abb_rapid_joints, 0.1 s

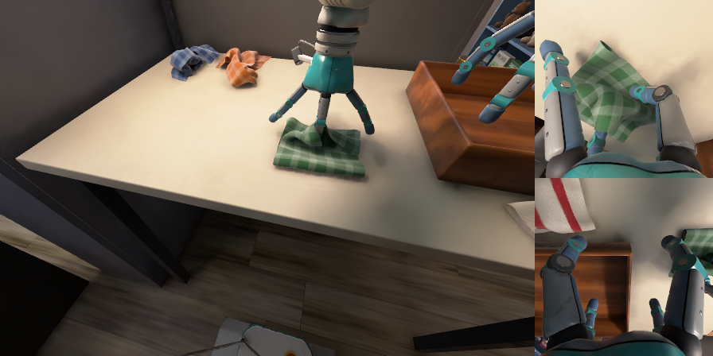R joints 61 48 -54 101 76 -98 15, 457 -214 141, -1 -1 -100, 71 71 -1, 120, tips 0 -66 123, 67 0 123, 0 67 123, -67 0 123. L joints 72 2 -66 38 -106 84 48, 506 7 25, -13 -1 -99, 99 1 -13, 23, tips 0 19 123, 90 0 114, 0 -18 122, -91 0 112. Torso joints 526. Base. Head 14 49. Camera 152 19 267, 64 16 -75, 25 -97 0
T_ROB_R: MoveAbsJ [60.8,47.7,-54.5,101.1,76.3,-98.0,15.5], vmax, fine, tool0;
T_ROB_R: g_MoveTo 119.9;
T_ROB_R: Set_thumb [0.0,-66.4,123.1];
T_ROB_R: Set_index [66.9,0.0,123.1];
T_ROB_R: Set_middle [0.0,66.9,123.4];
T_ROB_R: Set_ring [-67.2,0.0,123.1];
T_ROB_L: MoveAbsJ [72.3,2.4,-66.5,38.4,-105.6,84.3,48.1], vmax, fine, tool0;
T_ROB_L: g_MoveTo 23.4;
T_ROB_L: Set_thumb [0.0,19.1,122.7];
T_ROB_L: Set_index [90.3,0.0,113.6];
T_ROB_L: Set_middle [0.0,-17.7,122.4];
T_ROB_L: Set_ring [-91.1,0.0,112.1];
Set_torso [525.8];
Set_base [0.0,0.0,0.0];
Set_head [14.3,48.8];

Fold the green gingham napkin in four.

T_ROB_R: g_MoveTo 119.7;
T_ROB_R: Set_thumb [0.0,-66.3,123.1];
T_ROB_R: Set_index [66.2,0.0,122.6];
T_ROB_R: Set_middle [0.0,66.8,122.6];
T_ROB_L: MoveAbsJ [72.8,1.6,-66.5,36.5,-105.6,83.8,47.1], vmax, fine, tool0;
T_ROB_L: g_MoveTo 26.9;
T_ROB_L: Set_thumb [0.0,20.7,123.6];
T_ROB_L: Set_index [97.6,0.0,107.3];
T_ROB_L: Set_middle [0.0,-19.8,123.5];
T_ROB_L: Set_ring [-94.1,0.0,110.0];
Set_base [-0.1,0.0,0.0];
